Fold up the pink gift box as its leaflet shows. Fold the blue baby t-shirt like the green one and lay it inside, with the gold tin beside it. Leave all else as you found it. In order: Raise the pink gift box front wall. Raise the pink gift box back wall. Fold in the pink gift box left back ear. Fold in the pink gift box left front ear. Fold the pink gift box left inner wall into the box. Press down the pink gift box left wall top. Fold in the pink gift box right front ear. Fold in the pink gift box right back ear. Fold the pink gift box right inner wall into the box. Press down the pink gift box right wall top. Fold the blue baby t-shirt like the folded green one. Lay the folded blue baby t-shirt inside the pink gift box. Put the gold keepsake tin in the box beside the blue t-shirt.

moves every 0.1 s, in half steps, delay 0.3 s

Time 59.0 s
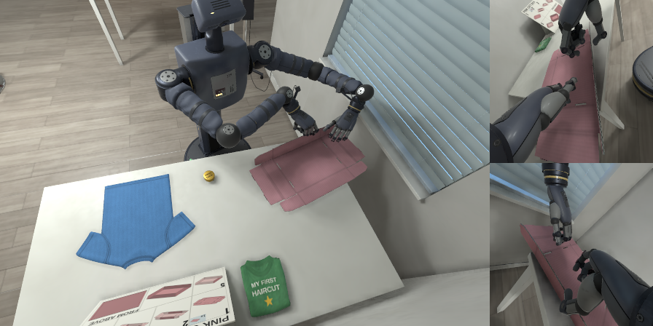C558 R583705420516598488583480448024t517519606i516574608m506543574r490540566l478539560e494669385 L624712427500600503558498582000t564404579i523418606m505413613r487421606l468429593e605683510

Rt502482505i502506503m499504510r499503509l498502508
Rt499482503i502514503m499505510r499504509l498502508
Rt498482502i501514503m500506509r499504509l499503508
Rt498486501i501514502m500507509r500505509l499504508
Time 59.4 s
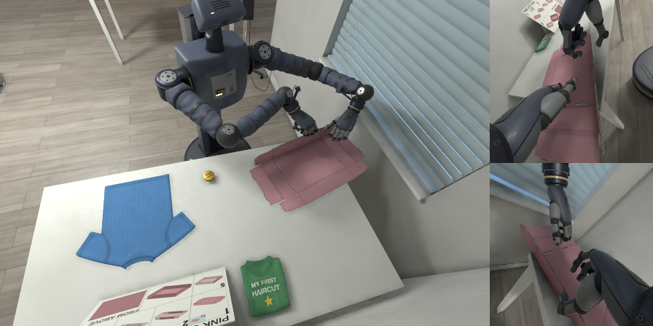C558 R583705420516598488583480448029t521511614i520568611m506543580r489540573l479539566e494669385 L624712427500600503558498582000t565404579i523419605m505416611r487422606l468431591e605683510

Rt498489501i501515501m500507509r500506509l500505507
Rt499492500i501515500m500508509r500507509l500506507
Rt499492500i501515499m500509508r500508508l500507507
Rt499492499i501512499m500510508r500508508l499507507
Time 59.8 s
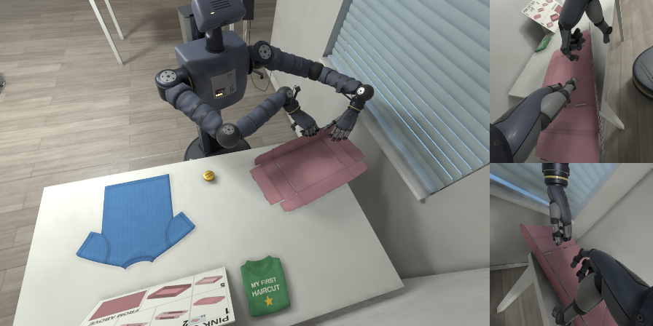C558 R583705420516598488583480448059t520491618i522581614m505549591r488544583l477542575e493669385 L624712427500600503558498582000t565404579i523419605m505416611r487422606l468431591e605683510

Rt498492498i500509499m500511507r500509507l500508506
Rt499493497i500506500m500511507r499510507l499508506
Rt499493496i500505500m500512506r499511506l499509505
Ri500505500m500513505r499511506l499510505
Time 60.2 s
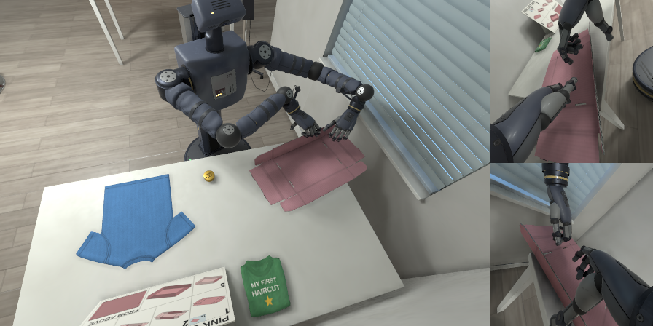C558 R583705420516598488583480448088t519478618i523602615m505560603r489554595l477550585e493669385 L624712427500600503558498582000t565404579i523419605m505416611r487422606l468431591e605683510

R498498501t500498499i500505500m499513504r500512505l499510504
R496496502t500499500i500505500m499514503r500512504l499511503
Ri500504500m500514502r500513503l498511503
Ri500505500m500515501r499513502l498511502
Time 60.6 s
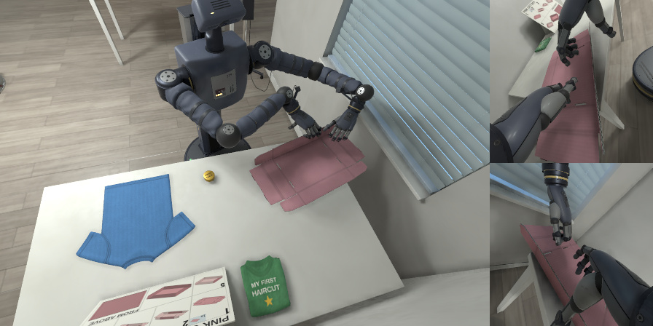C558 R583705420516598488583480448096t517470615i523609614m505573611r488565603l475559591e493669385 L624712427500600503558498582000t565404579i523419605m505416611r487422606l468431591e605683510

R497500499i501505499m500515500r499514502l498512501
Ri501505499m500513500r499513501l498512500
R499498498500498500500i501505498m500510501r499510501l498512499 L501498497500498500500
R497494495501492502500i500505499m500507501r500508501l498509500e492484488 L506496493500494500500
